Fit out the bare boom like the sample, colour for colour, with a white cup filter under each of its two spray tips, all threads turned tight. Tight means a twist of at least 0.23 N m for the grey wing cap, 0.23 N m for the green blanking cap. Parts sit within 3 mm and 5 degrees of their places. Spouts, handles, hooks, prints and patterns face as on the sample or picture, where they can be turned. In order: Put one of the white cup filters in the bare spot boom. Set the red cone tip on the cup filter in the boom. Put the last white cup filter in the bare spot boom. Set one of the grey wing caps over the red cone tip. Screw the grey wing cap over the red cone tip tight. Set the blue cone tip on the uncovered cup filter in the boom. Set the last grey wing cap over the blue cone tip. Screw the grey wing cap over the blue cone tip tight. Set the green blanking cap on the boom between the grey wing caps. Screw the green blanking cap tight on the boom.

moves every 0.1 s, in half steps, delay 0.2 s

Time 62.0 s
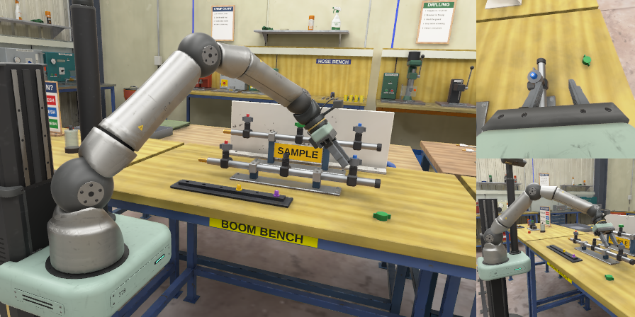C516 R583571497563574475463500407052e477499459

R505500510501512499500
R505500510501514499500
R505500510500514500500
R506500508500512500500
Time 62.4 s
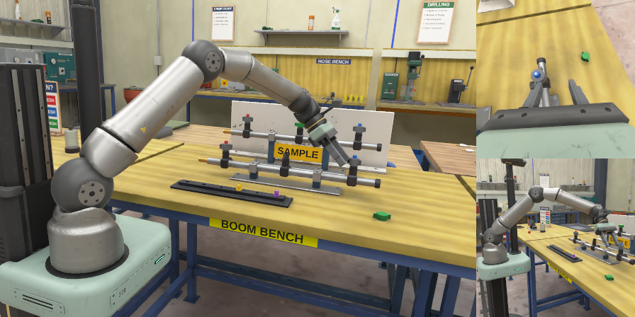C516 R583571499560574469454500411052e479503463

R506500508499512499500
R506500508500510497500
R507500507501510499500
R507498507500508500500
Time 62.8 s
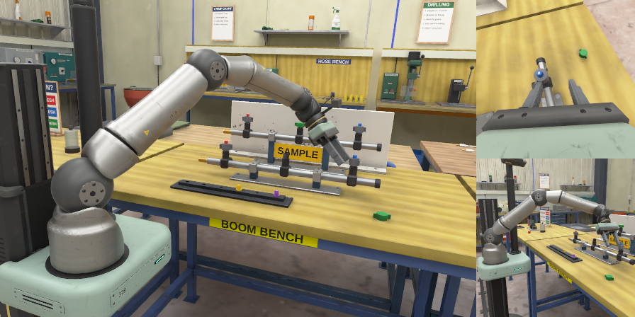C516 R583571501557574463446499416052e481508467

R507500507500506500500
R507500507500506500500
R506500508499508499500
R506502508499508499500
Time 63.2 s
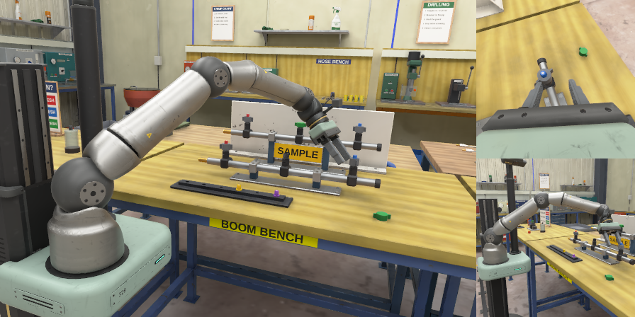C516 R584570503555574461442500419053e483512469

R506502508500506500500
R506500508500506500500
R504500507501506499500
R506500508501506499500
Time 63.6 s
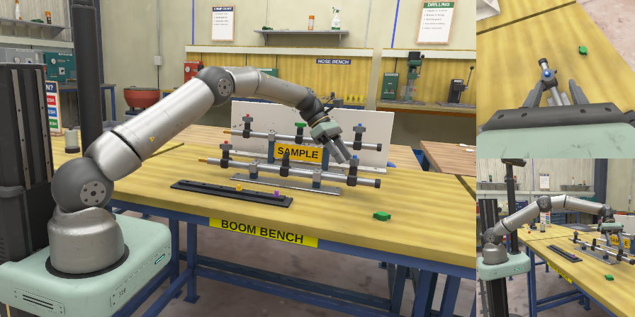C516 R585571505552574457437500422053e485517472

R506500505500504500500
hold
R500500500500502500500
hold
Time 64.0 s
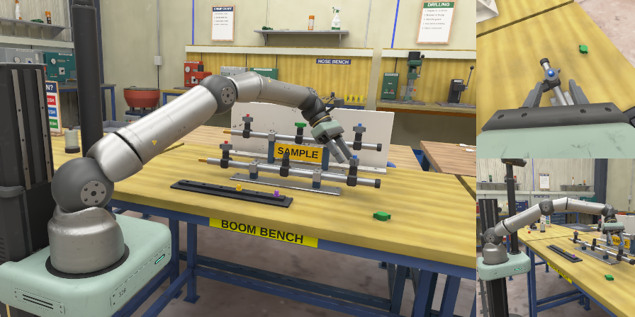C516 R586571507551574456435500424053e487522474

hold
R488498492
R481498485500498500500
R494498486500490500500
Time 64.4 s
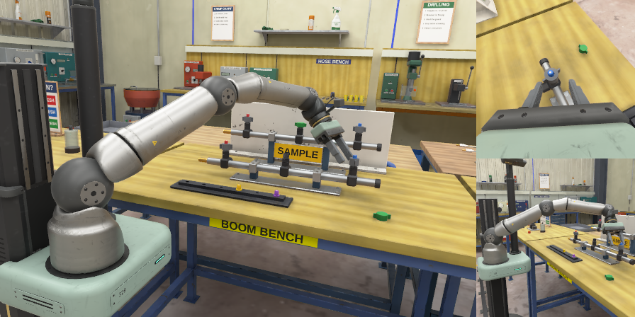C516 R586571506551574455434500425053e487523474

R514502494500482500500
R525500493500476500500
R532498489500472500500
R533500485500472500500
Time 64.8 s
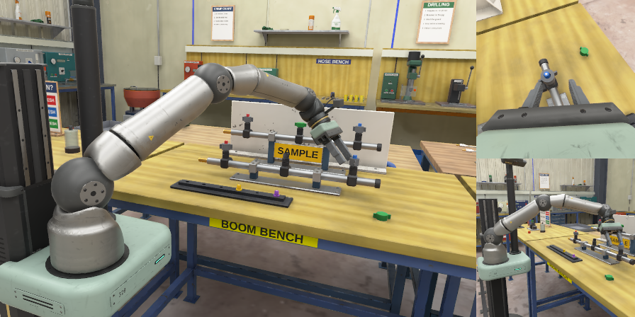C516 R586571504555574461442500419053e484515471

R531502485500472500500
R531502488500470500500
R534502487500472500500
R529502486500476500500
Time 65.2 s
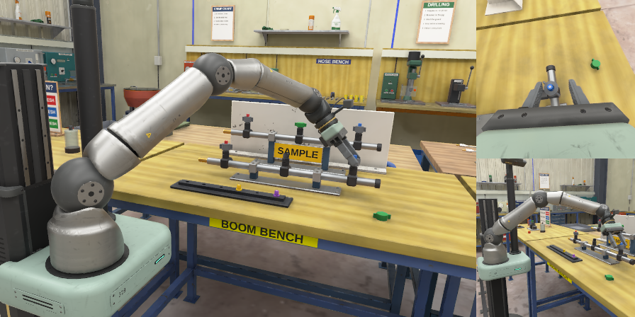C516 R593570501562573474461500408053e485510465

R522500485500480500500
R514498485500486500500
R507498490
R501500493500498500500
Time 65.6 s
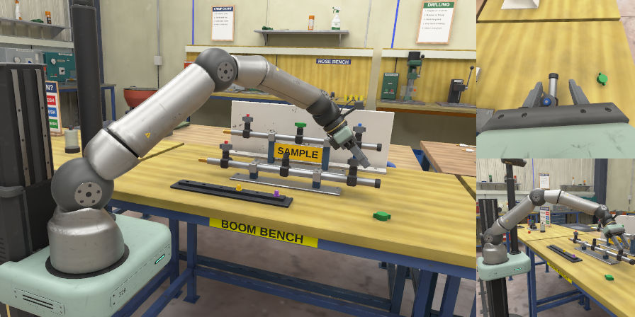C516 R599571498566574485478500402053e487507458

hold
hold
R501500496
R500500494
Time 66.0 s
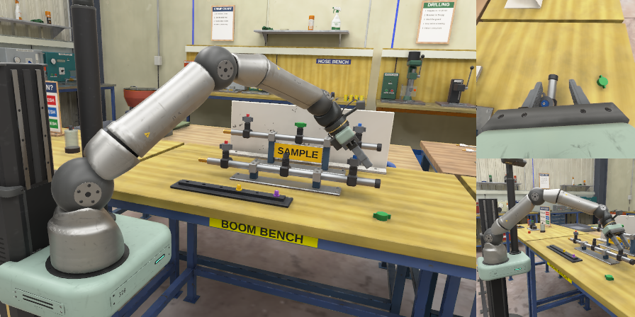C516 R599571498566574487480500402053e487506456

R498500490500508500500
R495500485500516500500
R492500482499518501500
R491500481497518500500
R489500479497520500500
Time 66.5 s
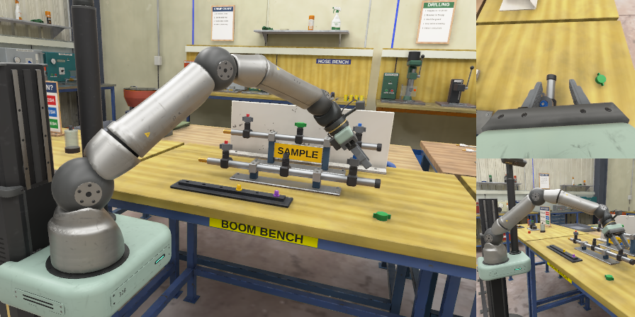C516 R598571497565574483474501403054e487506457

R488500478499520501500
R485500478499518501500
R485498478497518500500e500502500
R484498477496516502507e501502499
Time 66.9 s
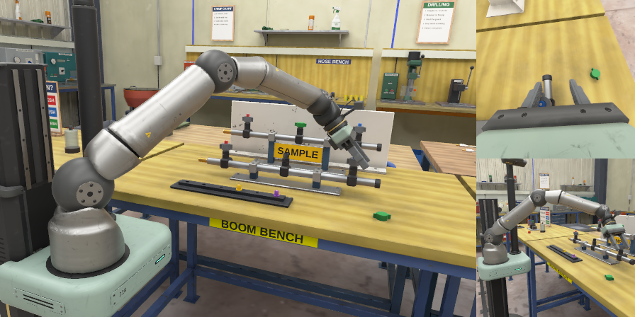C516 R597571495563574475462501408055e486508460

R482498472497514503500
R499496499500498500500
hold
hold
